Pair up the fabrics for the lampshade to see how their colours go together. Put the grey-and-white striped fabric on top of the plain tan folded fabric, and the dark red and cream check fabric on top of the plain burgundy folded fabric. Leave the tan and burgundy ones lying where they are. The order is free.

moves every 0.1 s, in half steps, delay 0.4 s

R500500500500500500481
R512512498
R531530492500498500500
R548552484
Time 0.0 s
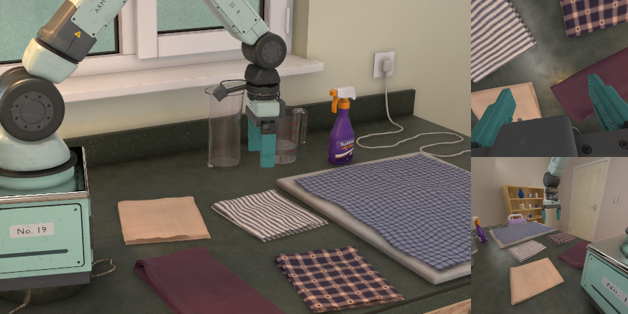C520 R514638628500600500522500402094e459525604

R563568482500496500500
R565576482500494500500
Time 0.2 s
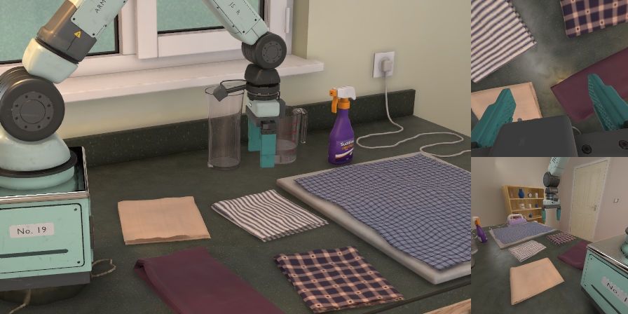C520 R515639628500600500522500402092e460525604

R565582482
R561582483500496498500
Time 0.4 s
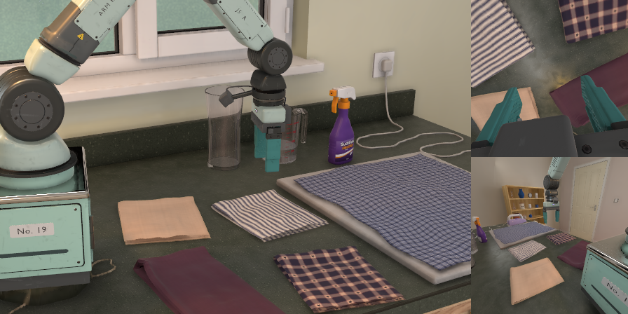C520 R519643627500600500523500403075e462527604

R557588483500494498500
R550588486
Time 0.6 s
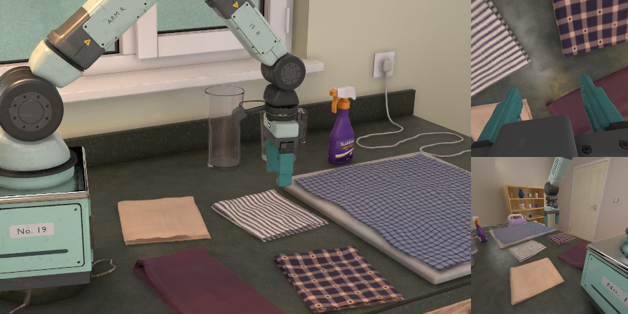C520 R528653624499600500525500403075e473537604

R542592487500496500500
R531578492
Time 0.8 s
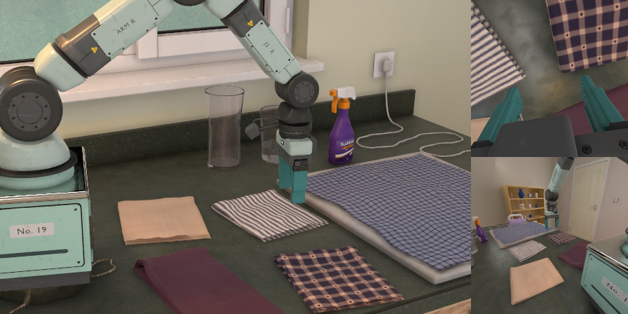C520 R534662622500600500526500404075e480546604

R521560495
R510538497
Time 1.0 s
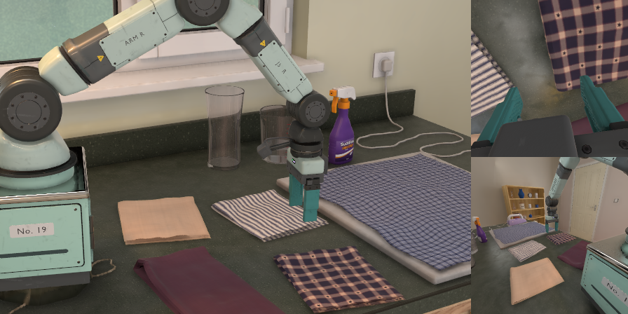C520 R539669621500600500528500404075e483550604

R504516499
hold
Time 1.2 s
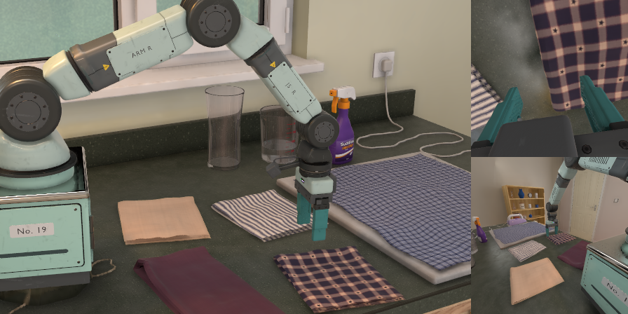C520 R543681620499600500529500404075e489563603

hold
hold
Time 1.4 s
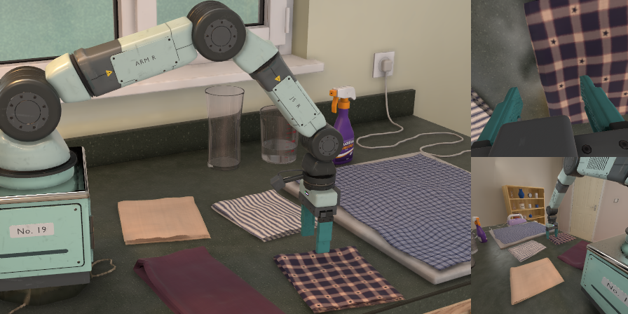C520 R545685620499600500529500404075e490566603

R500510498
R501528494500500498500
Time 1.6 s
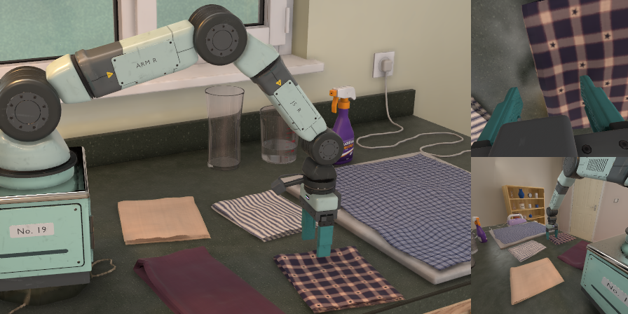C520 R545685619500600500529500404075e491568603

R501534494
R500528496
R500518498
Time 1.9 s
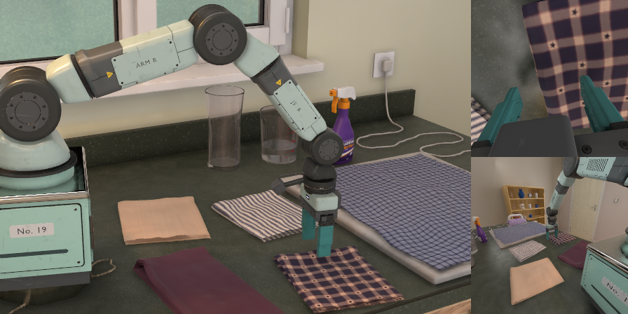C520 R545686619500600500529500404075e491568603

hold
hold
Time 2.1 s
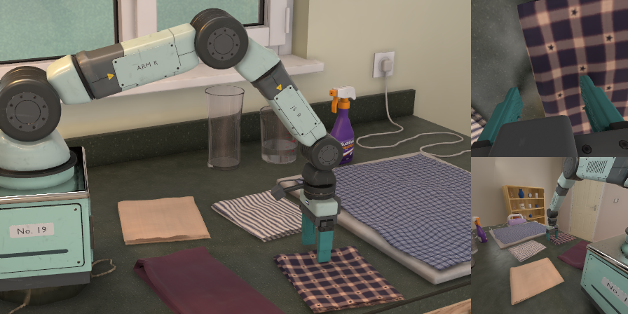C520 R545689619500600500529500404075e492570603

R498512504502500502460
R495512505504500502460
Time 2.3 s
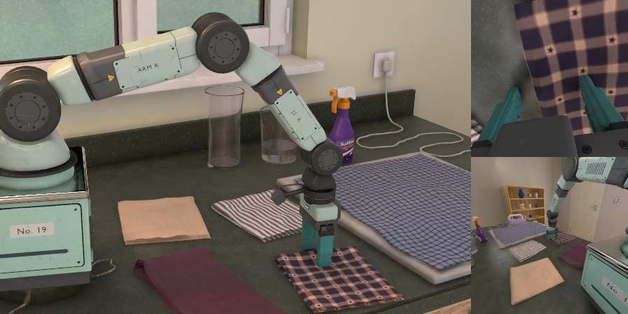C520 R545691619501600499529499404075e492572604

R496512503504500500460
R495512505504500500460
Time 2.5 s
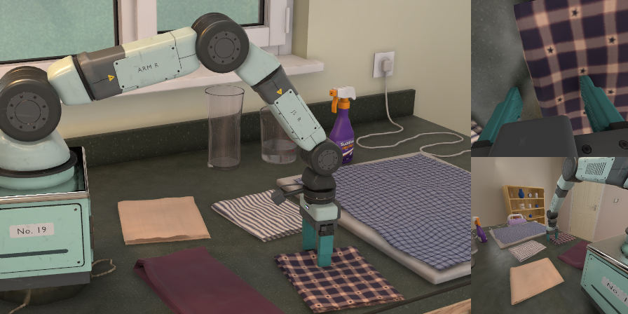C520 R545691618501600499529499404075e492572604

R495512505504500502490
R494512503504500502490
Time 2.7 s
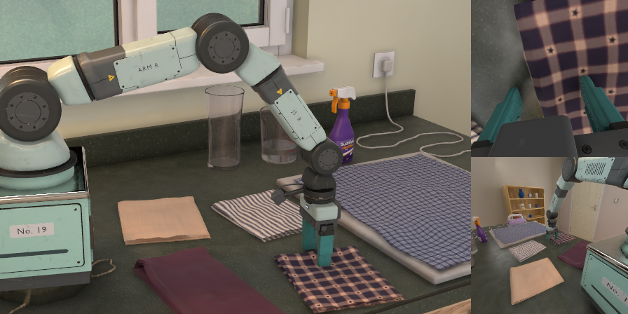C520 R546691619501600498529498404061e492572604

R494512503504500502490
R496512500502500502490
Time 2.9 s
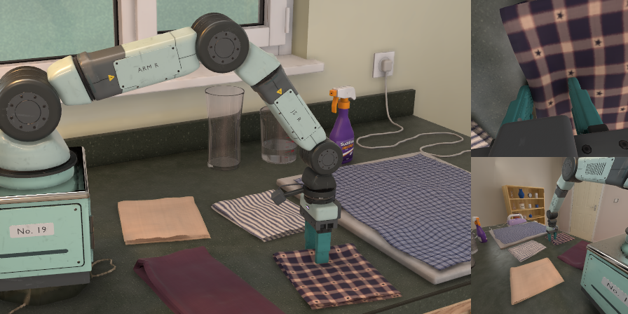C520 R546691619501600499529498404035e492572604

R496514501502500500490
R496514503502500500490
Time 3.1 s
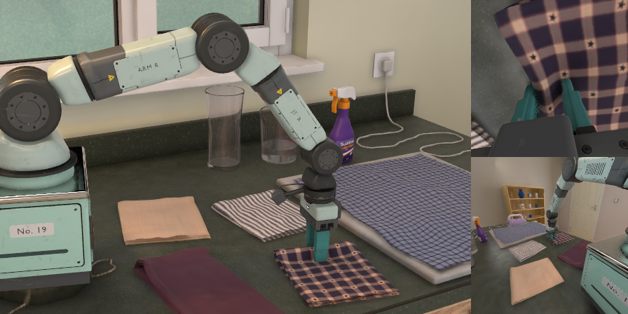C520 R546691619501600499529499404026e492572604

R494514499502500502492
R494508499502500502493
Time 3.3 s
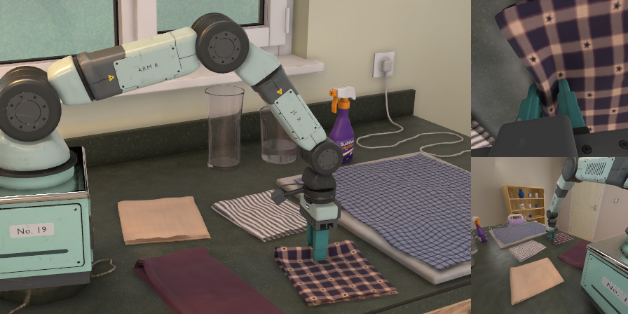C520 R546691619501600499529499404022e492572604

R495486491502500502494
R496458485502500502495
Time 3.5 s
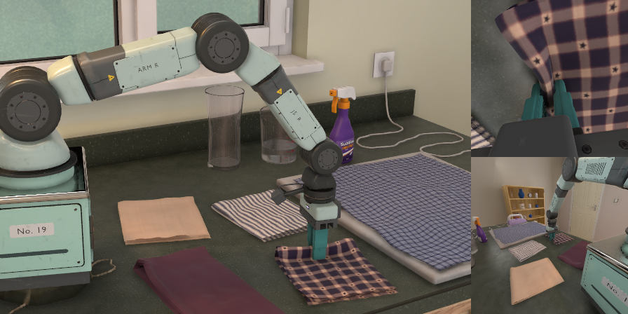C520 R546691619501600499529499404014e492572604

R497428475502500502495
R496410465502500502495
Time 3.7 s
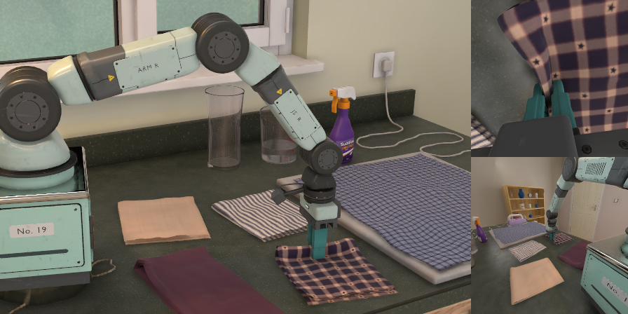C520 R545691619501600500529500404011e492572604

R493404457
R492408455
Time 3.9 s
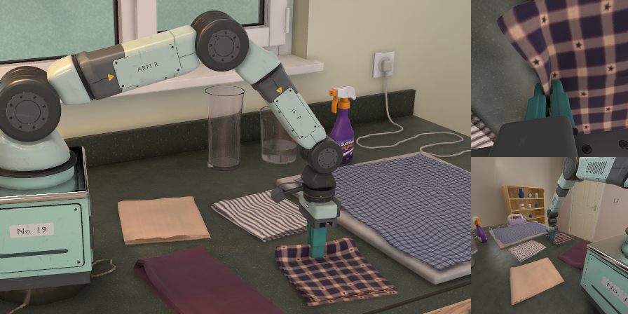C520 R545688618500600500529500404009e492571603

R490410452500498500500
R488412450500496500500
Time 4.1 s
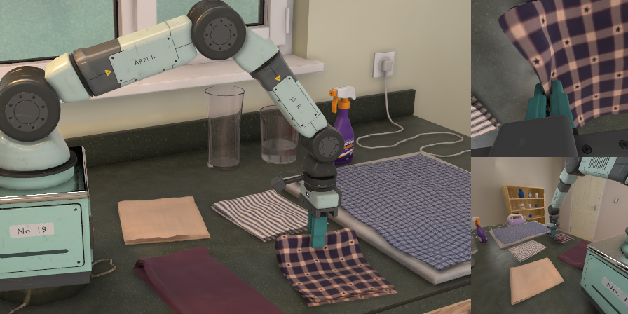C520 R545680615499600501529501404006e491565601

R483416445500494500500
R478422437500492500500
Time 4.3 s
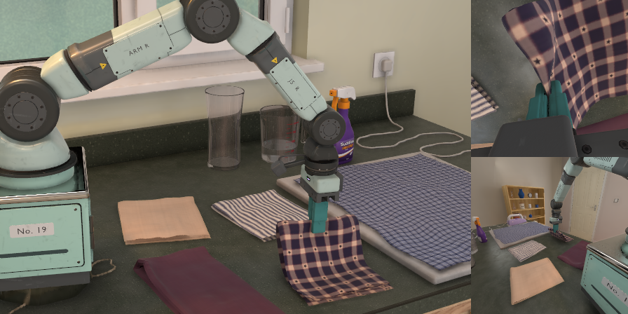C520 R544667609499600501529501404006e486552595

R468432434500490502500
R461440429498488502500
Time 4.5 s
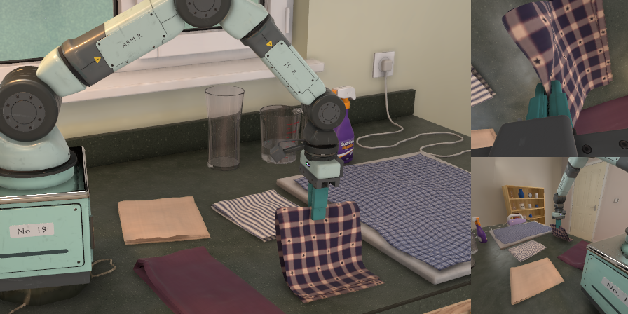C520 R543660605500600501530501405006e484549593

R453450422498488500500
R450460419500488500500
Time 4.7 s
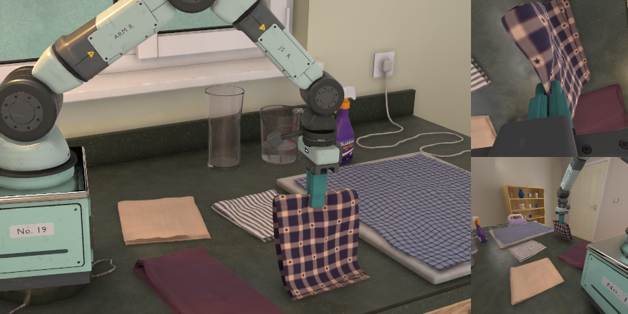C520 R541651599500600501532501405006e480542589

R445470421500488502500
R441478420500488502500
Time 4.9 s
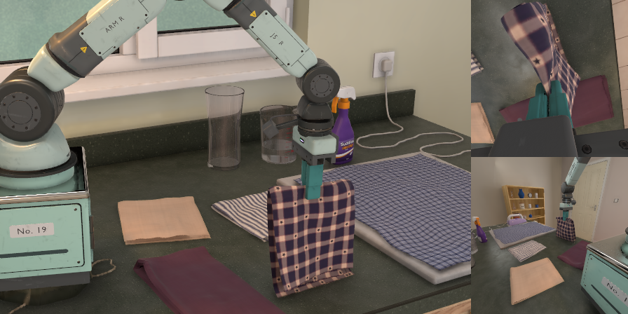C520 R537644592499600501536501407006e475536584

R439484420500490500500
R440490418500490500500
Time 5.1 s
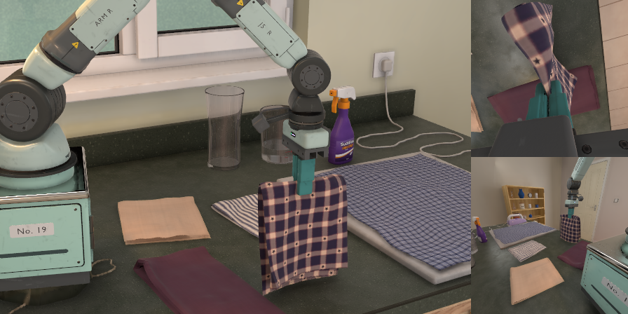C520 R532639583500600501540501409006e470530580

R437492420500490500500
R441494426500490500500
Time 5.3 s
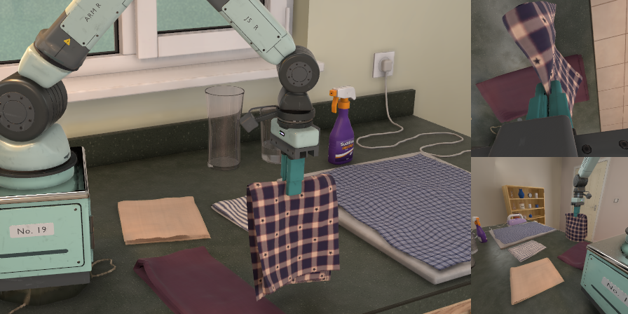C520 R526636574499600501545501411006e465525575

R451494439
R464496453498496502500
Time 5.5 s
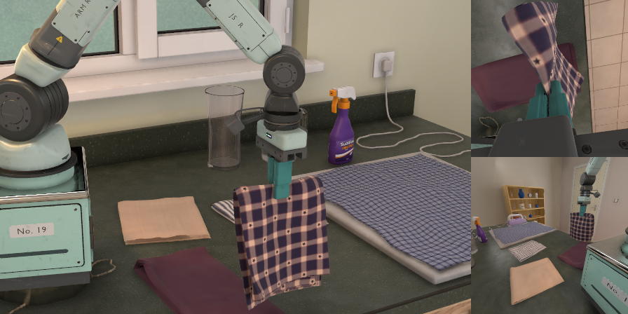C520 R517634563499600501549501413006e457521569

R481498475
hold
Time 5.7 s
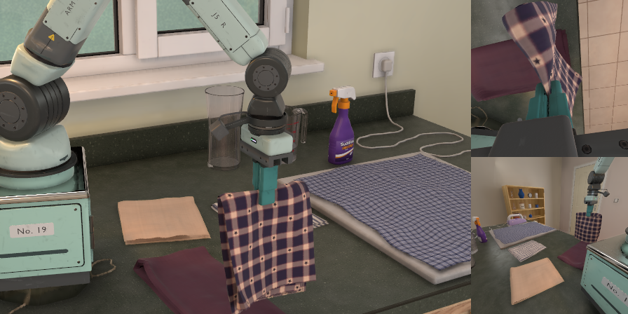C520 R511633555500600502552501415006e453519565

hold
hold
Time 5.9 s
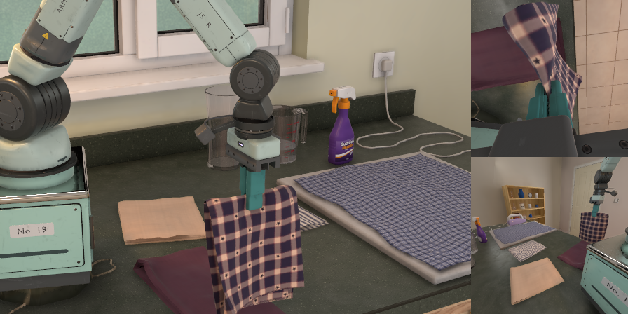C520 R507633551500600501553501415006e451518564

hold
hold
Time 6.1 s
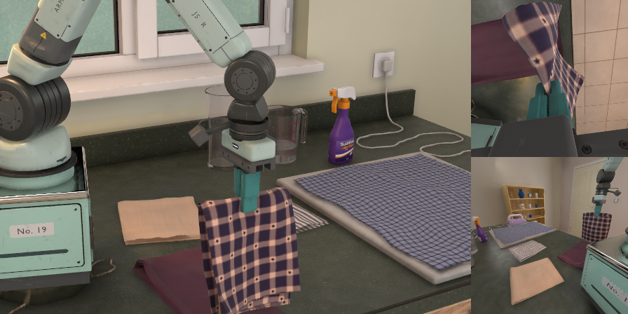C520 R506633548499600501554501416006e450517563

R490520519495500495500
R479542538491498493500
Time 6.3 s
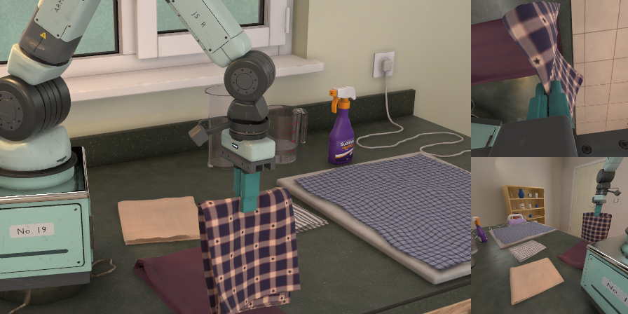C520 R506633548499600501554501416006e450517563

R469558555489498491500
R462566562487500490500
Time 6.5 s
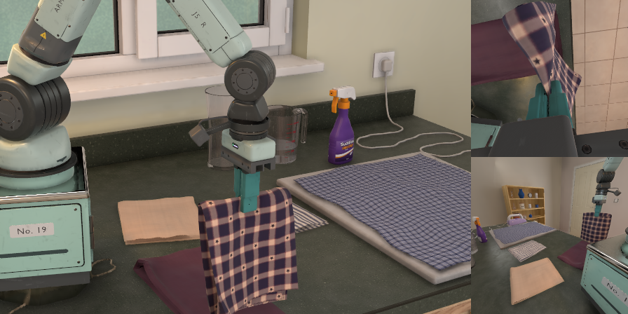C520 R506633548499600501554501416006e450517563

R460570566487500492500
R460570564487500492500
